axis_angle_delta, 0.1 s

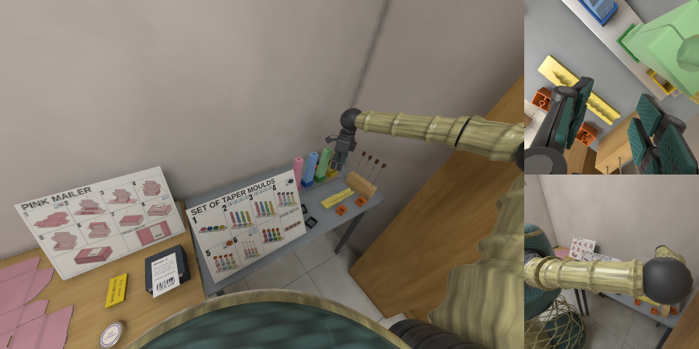R 756 -489 176, -3 -4 -100, 73 -68 0, 51. Base. Camera 133 -14 721, 73 -11 -67, -15 -99 0

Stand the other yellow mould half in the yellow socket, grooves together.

position: -1.7 -1.3 -2.6; rotation: -0.13 0.07 0.99 18.2
base: 0.0 0.0 0.0
